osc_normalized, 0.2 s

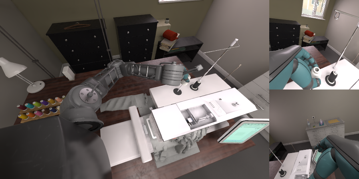R 511 -66 693, 16 71 -69, 98 -22 -1, 96, tips 15 -12 123, 21 106 124, 4 106 125, -13 107 122. L 545 320 475, 68 -20 -71, -27 -96 1, 24, tips 15 -27 124, 24 -65 125, 6 -66 125, -10 -43 56. Base. Camera 179 69 846, 15 55 -82, 97 -26 0

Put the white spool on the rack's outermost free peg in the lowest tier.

[0.000, 0.000, 0.000, 0.000, 0.000, 0.000, -1.00, 0.000, 0.000, 0.000, 0.000, 0.000, 0.000, 0.000, 0.000, 0.000, 0.000, 0.000, 0.000, 0.000, 0.000, 0.000, 0.000, 0.000, 0.000, 0.81, 0.000, 0.000, 0.000, 0.000, 0.000, 0.000, 0.000, 0.000, 0.000, 0.000, 0.000, 0.000, 0.000, -0.003, 0.012]
